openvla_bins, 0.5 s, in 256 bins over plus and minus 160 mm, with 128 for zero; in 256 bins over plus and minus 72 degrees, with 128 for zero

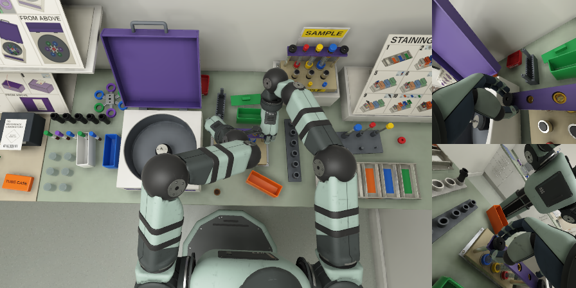R 174 -40 933, 0 25 97, -7 96 -25, 31, tips 13 17 104, 20 61 106, 5 62 106, -9 33 55. L 6 -43 934, 0 25 97, 59 78 -20, 31, tips 13 -18 105, 20 -61 105, 5 -62 106, -8 -34 55. Base. Camera 1036, 0 -25 -97

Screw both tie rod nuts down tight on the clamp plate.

128 129 128 128 129 131 25 129 130 128 128 120 128 128 119 128 128 128 128 128 128 128 128 130 132 22 128 125 128 128 135 128 128 132 127 128 128 128 128 128 128
